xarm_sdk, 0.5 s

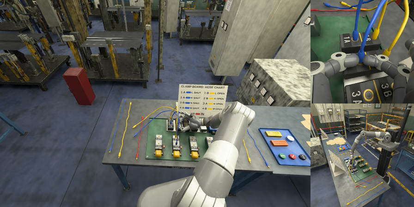R 638 -205 79, 48 74 -47, 86 -51 8, 6, tips 0 -18 158, 30 94 176, 0 11 159, -30 95 176. Base. Head -13 45. Camera 18 138 994, 69 -16 -71, -22 -97 0
arm.set_servo_cartesian([638.0, -205.3, 79.4, 169.8, -61.5, 68.3])
arm.set_gripper_position(35)
arm.move_thumb(0.0, -18.4, 157.6)
arm.move_index(30.3, 93.9, 176.0)
arm.move_middle(0.0, 11.2, 159.3)
arm.move_ring(-30.3, 95.2, 176.1)
base.move(0.0, 0.0, 0.0)
head.move(-12.9, 45.2)

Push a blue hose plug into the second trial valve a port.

arm.set_servo_cartesian([641.3, -199.6, 96.4, 170.0, -61.7, 68.2])
arm.set_gripper_position(112)
arm.move_thumb(0.0, -26.2, 157.6)
arm.move_index(30.3, 101.0, 172.5)
arm.move_middle(0.0, 20.4, 159.5)
arm.move_ring(-30.3, 102.2, 172.4)
